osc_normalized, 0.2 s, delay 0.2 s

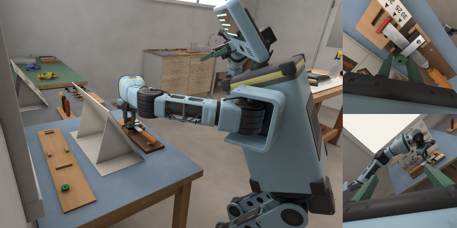R 368 -72 418, 40 84 -37, 78 -52 -34, 110. L 647 185 70, -1 -1 -100, -98 -22 1, 34. Base. Camera -88 932 567, 50 -77 -39, -82 -56 7

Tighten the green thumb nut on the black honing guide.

[0.000, 0.000, 0.000, 0.000, 0.000, 0.000, -1.00, 0.000, -0.003, 0.002, 0.000, 0.000, 0.667, 0.39, 0.000, 0.000, 0.000]
